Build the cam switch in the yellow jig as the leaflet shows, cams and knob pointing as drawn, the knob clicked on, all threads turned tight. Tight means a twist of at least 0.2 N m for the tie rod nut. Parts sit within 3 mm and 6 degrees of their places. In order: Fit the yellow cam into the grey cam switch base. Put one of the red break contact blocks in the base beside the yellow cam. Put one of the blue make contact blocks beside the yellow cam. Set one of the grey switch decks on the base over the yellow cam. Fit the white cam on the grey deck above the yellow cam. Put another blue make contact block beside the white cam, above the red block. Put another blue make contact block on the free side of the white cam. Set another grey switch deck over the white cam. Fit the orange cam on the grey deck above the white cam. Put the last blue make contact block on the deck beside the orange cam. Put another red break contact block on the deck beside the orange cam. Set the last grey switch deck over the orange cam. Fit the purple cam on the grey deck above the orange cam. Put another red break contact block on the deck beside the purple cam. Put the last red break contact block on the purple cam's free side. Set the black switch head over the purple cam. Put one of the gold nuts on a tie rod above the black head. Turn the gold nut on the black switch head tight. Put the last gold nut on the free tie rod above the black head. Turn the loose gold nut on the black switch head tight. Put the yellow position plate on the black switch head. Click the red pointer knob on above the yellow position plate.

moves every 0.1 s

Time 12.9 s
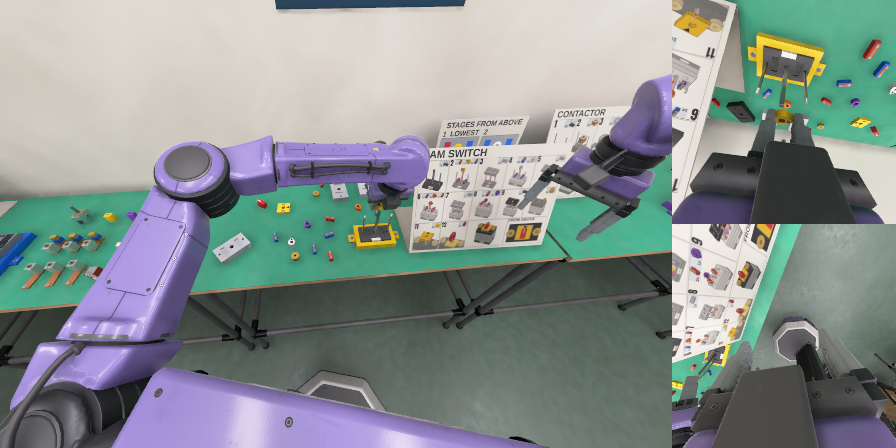C550 R605585322500600500565500424094e624541241 L528610357495591541401500488025e449554315

hold
L500502500
L499501500500500500500
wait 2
L500500500
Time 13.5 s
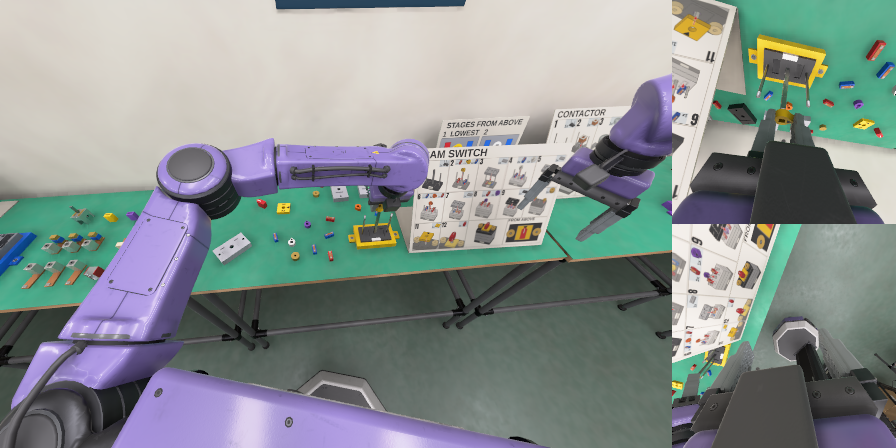C550 R605585322500600500565500424094e624541241 L528612358496591541401500489025e449555315

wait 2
L500500500
L500502499
L500504499
L500505499
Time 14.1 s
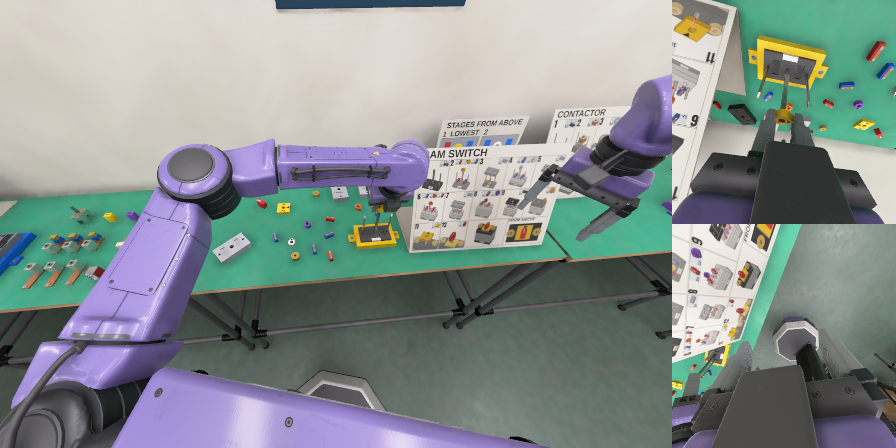C550 R605585322500600500565500424094e624541241 L529612357496591541401500489025e449555315

L500505500
L500504500
L500503500
hold
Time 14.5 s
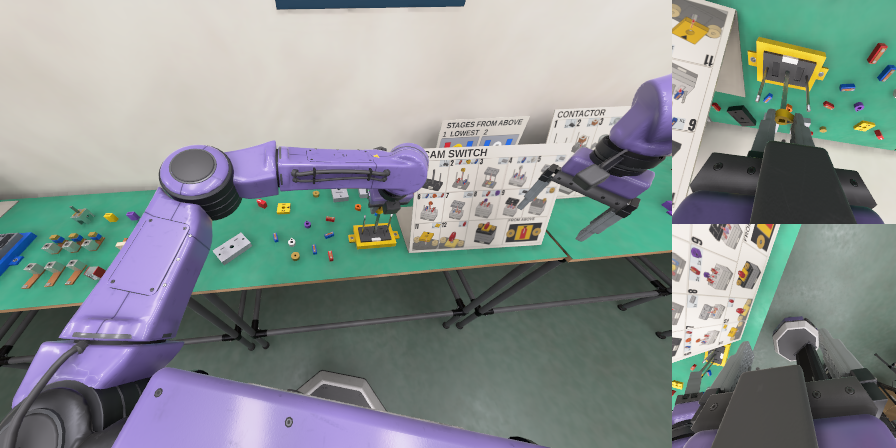C550 R605585322500600500565500424094e624541241 L529614357496591541401500489025e450556316

hold
hold
L500512500
L500524500e501514503
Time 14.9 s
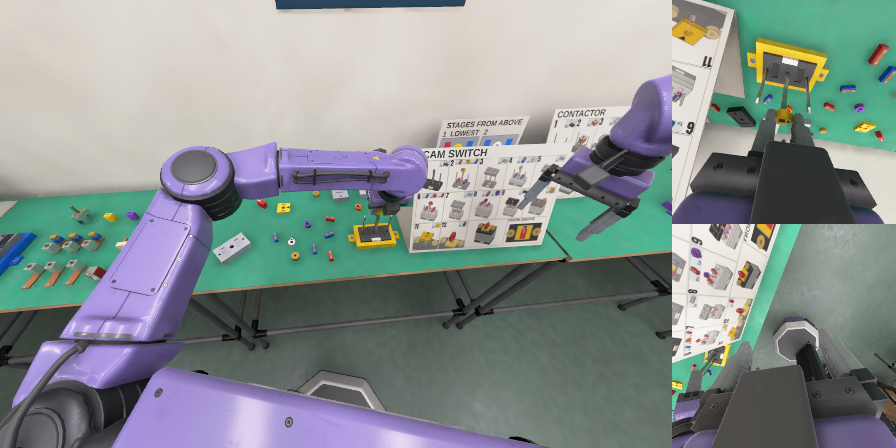C550 R605585322500600500565500424094e624541241 L529616357496591541401500489025e450556316

L500537500e501520504
L500543500e502523504
L500544500e502522503
L499542500e502519502
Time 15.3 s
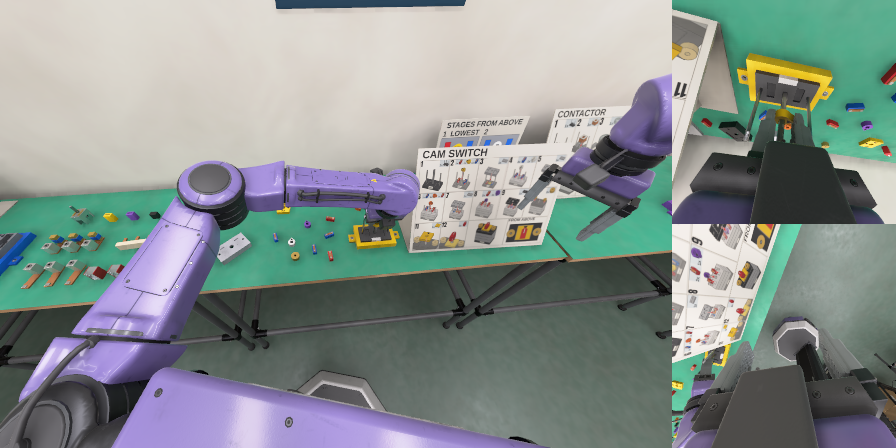C550 R605584322500600500565500424094e624541241 L529630357496591540401500489025e450563317

L500533500e501515501
L500525500e503513501
L500514500
hold
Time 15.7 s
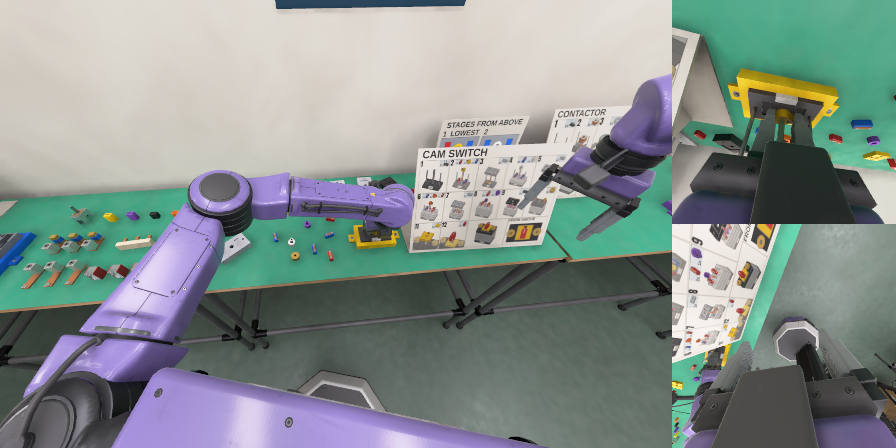C550 R605584322500600500565500424094e624541241 L529638357496591541401500489025e451568317

hold
R500500500
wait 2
L500500500500500500510
L500500500501500500509
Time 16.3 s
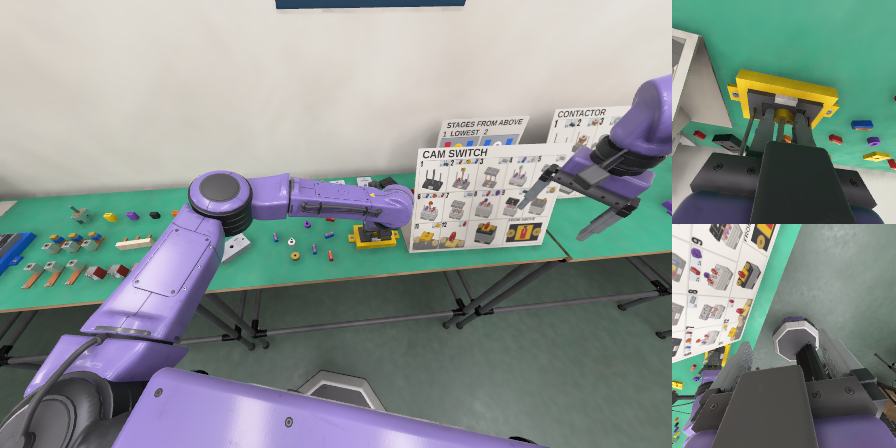C550 R605585322500600500565500424094e624541241 L529638357496591541401500489035e451568317

hold
hold
L500492500500500500500
L500480500
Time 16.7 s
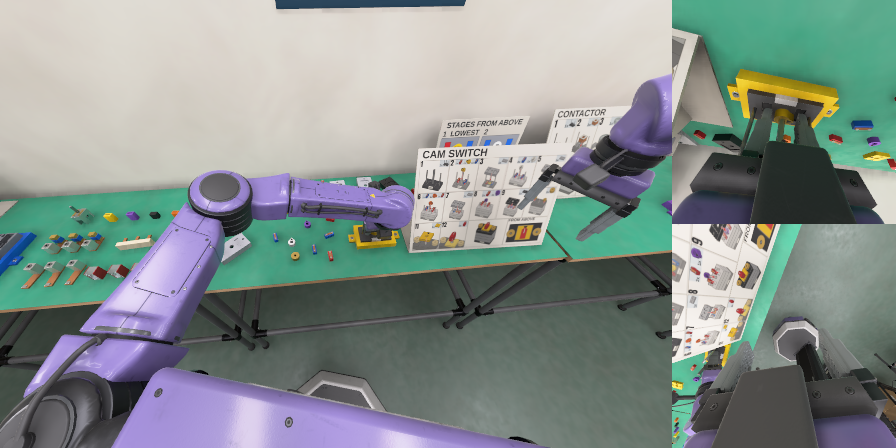C550 R605585322500600500565500424094e624541241 L529638357496591541401500489034e451568317

L500462500e495480498
L500443500e495474497
L499436498e494472496
L498441497499501500500
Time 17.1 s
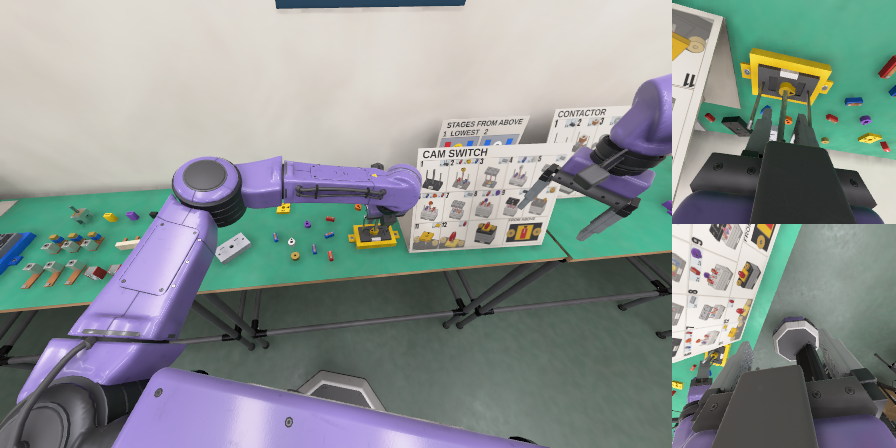C550 R605584322500600500565500424094e624541241 L529624357496591541401501489034e450560316

L493461490497509500500
L484484478493522500500
L474507466489537502508e448515505
L465523457486548503500e439528504
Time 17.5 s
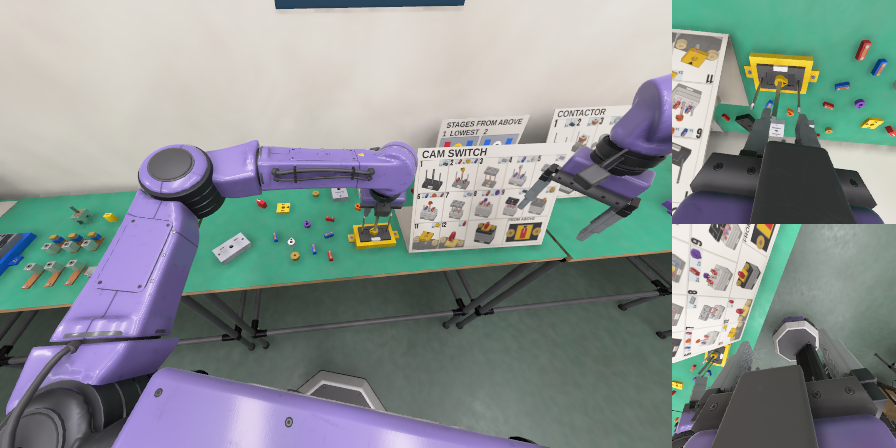C550 R605585322500600500565500424094e623541241 L524612351504593535401500510042e439556317

L457535456485555506500e438536500
L451541462485557508500e442539495
L448544473486558511500e454539493
L445544486488559513500e462534491
